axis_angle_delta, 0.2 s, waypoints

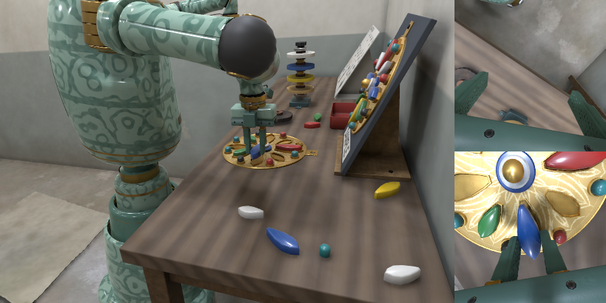R 366 -151 41, 0 0 -100, 93 -38 0, 28. L 353 359 221, 1 0 -100, 0 100 0, 110. Base. Camera 281 -929 388, 1 91 -41, 100 -5 -8

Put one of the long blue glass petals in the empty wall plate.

right position: 0.0 0.0 -0.5; gripper: 2.2
left position: 0.0 0.0 0.0
base: 0.0 0.0 0.0
